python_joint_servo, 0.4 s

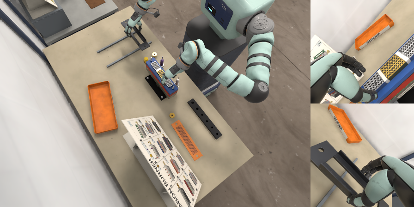R joints 117 69 -106 121 -133 67 -114, 511 -163 149, 0 0 -100, 100 6 0, 47, tips 12 10 104, 17 69 105, 3 69 105. L joints 81 66 -59 121 91 -103 108, 509 172 160, 0 0 -100, -100 -5 0, 44, tips 13 -11 105, 17 -68 105, 3 -68 105. Torso joints 223. Base. Camera 782 453 940, -18 -26 -95, -85 52 2
right.servo_j([2.043, 1.213, -1.852, 2.116, -2.327, 1.162, -1.988])
right.gripper.move(0.047)
right.move_thumb(0.012, 0.010, 0.104)
right.move_index(0.017, 0.069, 0.105)
right.move_middle(0.003, 0.069, 0.105)
left.servo_j([1.422, 1.159, -1.035, 2.118, 1.590, -1.795, 1.880])
left.gripper.move(0.044)
left.move_thumb(0.013, -0.011, 0.105)
left.move_index(0.017, -0.068, 0.105)
left.move_middle(0.003, -0.068, 0.105)
torso.move(0.223)
base.move(0.000, 0.000, 0.000)

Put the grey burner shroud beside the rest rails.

right.servo_j([1.829, 1.274, -1.910, 2.116, -2.557, 1.026, -1.885])
right.gripper.move(0.032)
right.move_thumb(0.014, 0.030, 0.101)
right.move_index(0.017, 0.057, 0.104)
right.move_middle(0.003, 0.063, 0.105)
left.servo_j([1.420, 1.160, -1.034, 2.118, 1.590, -1.794, 1.878])
